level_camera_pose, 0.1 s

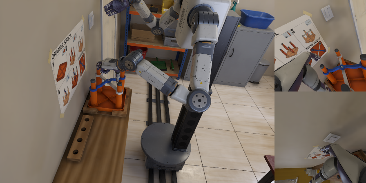R -96 295 1146, -3 -14 -99, -90 43 -3, 96, tips 15 -12 123, 21 106 124, 4 106 125, -13 107 122, -28 104 102. L -95 561 838, -20 94 26, 85 30 -43, 96, tips 15 12 123, 24 -105 124, 6 -107 125, -10 -40 66, -21 -39 59. Base. Camera 839, 6 62 78, 99 -10 0
R476574536497486401410543497096t500500500i500500500m500500500r500500500l500500500 L476640460480594526585530457096t500500500i500500500m500500500r500500500l500500500 B500500500

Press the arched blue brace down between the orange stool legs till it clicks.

L479640452470590532587539470096i501500500r500499500l500501501
